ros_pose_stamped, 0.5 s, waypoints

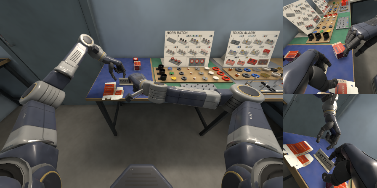R 538 56 99, 45 27 -85, 74 42 53, 25, tips 15 19 125, 15 75 125, 6 43 74, -10 40 66, -21 39 60. L 602 138 116, -33 -19 -93, -50 87 0, 25, tips 15 -20 124, 15 -75 126, 6 -44 74, -10 -40 66, -21 -40 60. Base. Head 0 46. Camera 115 0 467, 70 0 -72, 0 -100 0
right_pose: {position: {x: 0.5382, y: 0.0557, z: 0.0994}, orientation: {x: 0.480, y: 0.833, z: 0.238, w: 0.136}}
right_gripper: {position: 0.0250}
right_thumb: {thumb_x: 0.0150, thumb_y: 0.0191, thumb_z: 0.1246}
right_index: {index_x: 0.0152, index_y: 0.0751, index_z: 0.1255}
right_middle: {middle_x: 0.0063, middle_y: 0.0431, middle_z: 0.0739}
right_ring: {ring_x: -0.0099, ring_y: 0.0398, ring_z: 0.0659}
right_little: {little_x: -0.0209, little_y: 0.0392, little_z: 0.0595}
left_pose: {position: {x: 0.6023, y: 0.1379, z: 0.1164}, orientation: {x: 0.255, y: -0.948, z: 0.049, w: 0.185}}
left_gripper: {position: 0.0245}
left_thumb: {thumb_x: 0.0151, thumb_y: -0.0196, thumb_z: 0.1244}
left_index: {index_x: 0.0153, index_y: -0.0745, index_z: 0.1259}
left_middle: {middle_x: 0.0064, middle_y: -0.0436, middle_z: 0.0740}
left_ring: {ring_x: -0.0098, ring_y: -0.0399, ring_z: 0.0661}
left_little: {little_x: -0.0214, little_y: -0.0395, little_z: 0.0596}
base: {forward: 0.0000, left: 0.0000, turn_left: 0.000}
head: {pan: 0.001, tilt: 0.798}

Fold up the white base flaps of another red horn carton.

right_pose: {position: {x: 0.5383, y: 0.0569, z: 0.0990}, orientation: {x: 0.481, y: 0.833, z: 0.238, w: 0.136}}
right_gripper: {position: 0.0248}
right_thumb: {thumb_x: 0.0152, thumb_y: 0.0185, thumb_z: 0.1245}
right_index: {index_x: 0.0151, index_y: 0.0752, index_z: 0.1254}
right_middle: {middle_x: 0.0062, middle_y: 0.0436, middle_z: 0.0748}
right_ring: {ring_x: -0.0100, ring_y: 0.0399, ring_z: 0.0660}
right_little: {little_x: -0.0215, little_y: 0.0393, little_z: 0.0601}
left_pose: {position: {x: 0.6023, y: 0.1393, z: 0.1162}, orientation: {x: 0.255, y: -0.948, z: 0.049, w: 0.185}}
left_gripper: {position: 0.0243}
left_thumb: {thumb_x: 0.0155, thumb_y: -0.0192, thumb_z: 0.1239}
left_index: {index_x: 0.0153, index_y: -0.0743, index_z: 0.1259}
left_middle: {middle_x: 0.0063, middle_y: -0.0437, middle_z: 0.0739}
left_ring: {ring_x: -0.0099, ring_y: -0.0398, ring_z: 0.0661}
left_little: {little_x: -0.0212, little_y: -0.0395, little_z: 0.0596}
base: {forward: -0.0418, left: 0.1064, turn_left: 0.000}
head: {pan: 0.004, tilt: 0.798}
